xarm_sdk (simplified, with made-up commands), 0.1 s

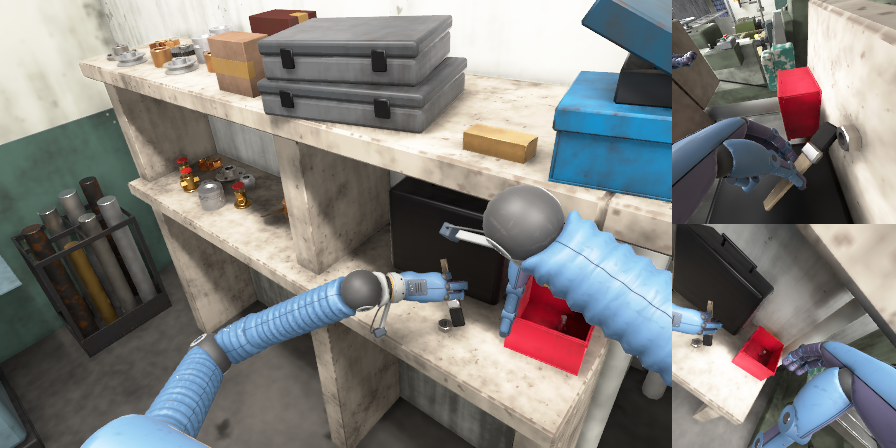R 632 -41 296, 0 0 -100, 100 0 0, 116, tips 15 -27 139, 23 111 142, 6 111 142, -11 111 137. L 788 199 85, 85 8 -52, -28 91 -32, 15, tips 17 -27 144, 24 -59 142, 6 -55 142, -9 -36 57. Camera 98 -236 816, 54 63 -55, 71 -70 -10
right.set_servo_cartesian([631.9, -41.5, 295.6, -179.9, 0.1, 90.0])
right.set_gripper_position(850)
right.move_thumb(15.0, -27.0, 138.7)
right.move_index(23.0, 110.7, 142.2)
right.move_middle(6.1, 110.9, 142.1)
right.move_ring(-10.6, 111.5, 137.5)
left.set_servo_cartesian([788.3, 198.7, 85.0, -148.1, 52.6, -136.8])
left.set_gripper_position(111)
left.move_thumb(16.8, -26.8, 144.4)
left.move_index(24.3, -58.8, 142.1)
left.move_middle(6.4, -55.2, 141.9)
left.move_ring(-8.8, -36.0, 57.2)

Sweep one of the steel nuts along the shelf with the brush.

right.set_servo_cartesian([631.8, -41.4, 295.7, -179.9, 0.0, 90.0])
left.set_servo_cartesian([781.5, 223.3, 83.9, -148.2, 52.1, -137.8])
left.set_gripper_position(4)
left.move_thumb(17.0, -47.8, 143.4)
left.move_index(21.6, -47.4, 138.2)
left.move_middle(5.8, -45.6, 137.3)
left.move_ring(-8.8, -36.0, 57.1)
